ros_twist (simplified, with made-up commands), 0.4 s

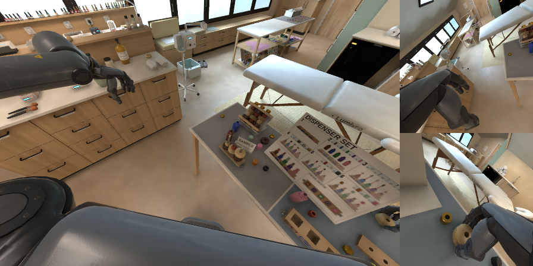R 316 -786 884, 0 0 -100, 92 -39 0, 46, tips 17 14 123, 26 76 124, 6 78 125, -15 71 121. L 519 392 1243, -1 0 -100, -100 8 1, 63, tips 17 -7 124, 27 -86 125, 6 -87 125, -16 -86 121. Base. Camera 124 13 1578, 60 10 -79, 17 -99 0

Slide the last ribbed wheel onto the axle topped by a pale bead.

right_twist: {linear: {x: 0.000, y: 0.000, z: 0.024}, angular: {x: 0.00, y: 0.00, z: 0.00}}
right_gripper: {position: 0.031}
right_thumb: {thumb_x: 0.000, thumb_y: 0.000, thumb_z: 0.000}
right_index: {index_x: 0.000, index_y: 0.000, index_z: 0.000}
right_middle: {middle_x: 0.000, middle_y: 0.000, middle_z: 0.000}
right_ring: {ring_x: 0.000, ring_y: 0.000, ring_z: 0.000}
left_twist: {linear: {x: 0.000, y: 0.000, z: 0.000}, angular: {x: 0.00, y: 0.00, z: 0.00}}
left_gripper: {position: 0.063}
left_thumb: {thumb_x: 0.000, thumb_y: 0.000, thumb_z: 0.000}
left_index: {index_x: 0.000, index_y: 0.000, index_z: 0.000}
left_middle: {middle_x: 0.000, middle_y: 0.000, middle_z: 0.000}
left_ring: {ring_x: 0.000, ring_y: 0.000, ring_z: 0.000}
cmd_vel: {linear: {x: 0.000, y: 0.000}, angular: {z: 0.000}}
